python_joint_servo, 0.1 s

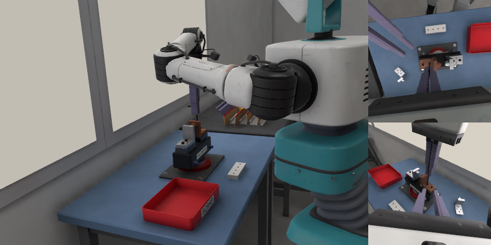R joints 65 62 -64 122 -95 44 -4, 487 -87 1049, 42 71 -57, 86 -51 0, 24. L joints 97 4 -81 61 -88 101 -95, 531 4 1057, 0 0 -100, -45 89 0, 4. Torso joints 392. Base. Camera -344 812 1355, 73 -63 -27, -66 -75 -6
right.servo_j([1.127, 1.081, -1.119, 2.127, -1.659, 0.764, -0.068])
right.gripper.move(0.024)
left.servo_j([1.692, 0.067, -1.421, 1.066, -1.540, 1.770, -1.664])
left.gripper.move(0.004)
torso.move(0.392)
base.move(0.000, 0.000, 0.000)

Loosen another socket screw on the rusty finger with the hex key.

right.servo_j([1.127, 1.080, -1.119, 2.126, -1.658, 0.765, -0.068])
left.servo_j([1.692, 0.081, -1.426, 1.088, -1.533, 1.766, -1.140])
left.gripper.move(0.000)
